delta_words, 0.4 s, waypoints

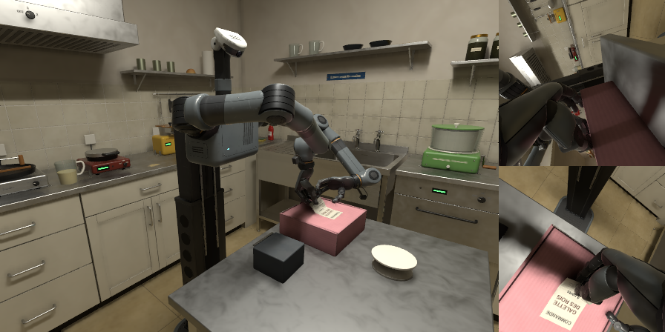R 245 402 933, 49 71 -51, -46 71 54, 0, tips 16 39 123, 24 54 124, 6 55 124, -13 49 121. L 320 418 1018, -65 36 -67, 74 14 -65, 57, tips 14 -12 123, 27 -84 125, 6 -85 124, -16 -85 121. Base. Camera 512, 0 26 97, 100 1 0

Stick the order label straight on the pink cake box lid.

R left 4 away 4 tipaway 9 ccw 1 tipleft 9 open 5t500496500i500504500m500504500r500505500 L down 3 tipaway 0 open 3t502502500i500501500m500501500r500500500 B500500500
